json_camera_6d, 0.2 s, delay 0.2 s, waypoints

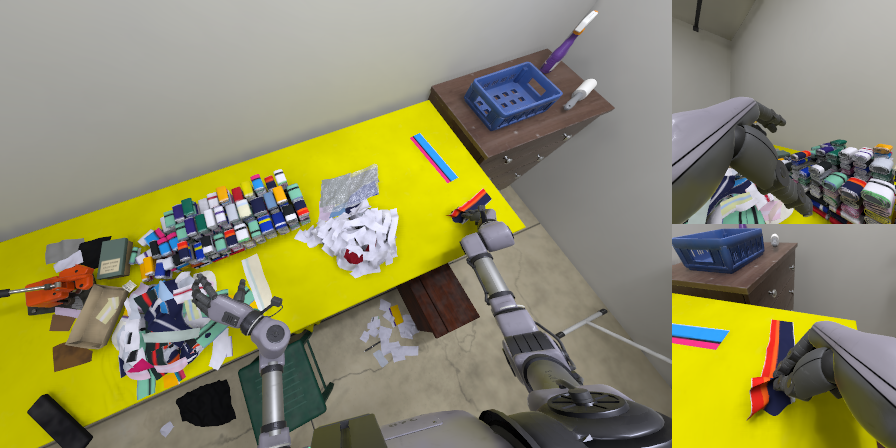R 493 -36 899, -32 -14 94, 91 -31 27, 0, tips 14 40 125, 21 51 126, 5 47 125, -12 43 56, -28 40 51. L -322 163 675, -49 -49 72, 75 20 63, 96, tips 15 12 123, 26 -105 124, 5 -106 125, -16 -106 122, -40 -102 103. Base. Camera 1619, 0 -37 -93
{"right": {"position": [0.493, -0.036, 0.899], "rotation": [-0.256, -0.940, -0.225, 0.911, -0.312, 0.271], "gripper": 0.000, "thumb": [0.014, 0.040, 0.125], "index": [0.021, 0.051, 0.126], "middle": [0.005, 0.047, 0.125], "ring": [-0.012, 0.043, 0.056], "little": [-0.028, 0.040, 0.051]}, "left": {"position": [-0.322, 0.163, 0.675], "rotation": [0.454, -0.850, -0.269, 0.747, 0.199, 0.634], "gripper": 0.096, "thumb": [0.015, 0.012, 0.123], "index": [0.026, -0.105, 0.124], "middle": [0.005, -0.106, 0.125], "ring": [-0.016, -0.106, 0.122], "little": [-0.040, -0.102, 0.103]}, "base": [0.000, 0.000, 0.000]}

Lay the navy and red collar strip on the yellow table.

{"right": {"position": [0.503, -0.034, 0.916], "rotation": [-0.254, -0.941, -0.225, 0.911, -0.310, 0.270], "gripper": 0.000, "thumb": [0.023, 0.086, 0.095], "index": [0.019, 0.024, 0.112], "middle": [0.005, 0.025, 0.109], "ring": [-0.012, 0.043, 0.056], "little": [-0.028, 0.040, 0.050]}, "left": {"position": [-0.322, 0.162, 0.675], "rotation": [0.455, -0.849, -0.268, 0.748, 0.202, 0.632], "gripper": 0.096, "thumb": [0.015, 0.012, 0.123], "index": [0.026, -0.105, 0.124], "middle": [0.005, -0.106, 0.125], "ring": [-0.016, -0.106, 0.122], "little": [-0.040, -0.102, 0.103]}, "base": [0.000, 0.000, 0.000]}
